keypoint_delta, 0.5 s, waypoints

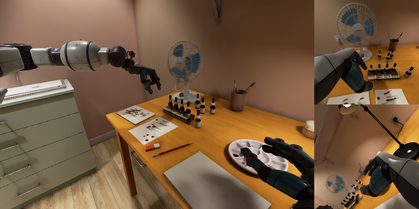R 235 264 279, -26 1 97, 97 -2 26, 46, tips 21 24 153, 34 91 155, 9 91 154. L -32 245 776, 37 89 -26, -62 3 -78, 31, tips 22 -23 153, 22 -93 155, 8 -55 92. Base. Camera 410, -3 40 91, 100 7 0

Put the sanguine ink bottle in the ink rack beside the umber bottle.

R500500500496501499505501502t500500500i500501500m500500500 L446511484546481494530484515t500501500i500500500m500500501 B500500500
